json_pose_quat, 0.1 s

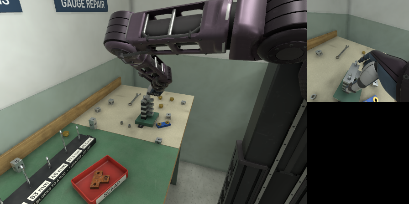R -278 -525 978, 0 -47 -88, -100 -1 0, 52, tips 13 -4 104, 13 83 105, 5 37 60, -9 34 52, -18 33 47. Base. Camera 413 -270 1344, -84 -28 -47, -32 95 2
{"arm": {"position": [-0.278, -0.525, 0.978], "rotation": [0.171, 0.689, -0.683, 0.172], "gripper": 0.052, "thumb": [0.013, -0.004, 0.104], "index": [0.013, 0.083, 0.105], "middle": [0.005, 0.037, 0.060], "ring": [-0.009, 0.034, 0.052], "little": [-0.018, 0.033, 0.047]}, "base": [0.000, 0.000, 0.000]}

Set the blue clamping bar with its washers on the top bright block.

{"arm": {"position": [-0.278, -0.504, 0.997], "thumb": [0.012, -0.005, 0.104], "middle": [0.005, 0.037, 0.062], "ring": [-0.009, 0.034, 0.053], "little": [-0.017, 0.033, 0.047]}}
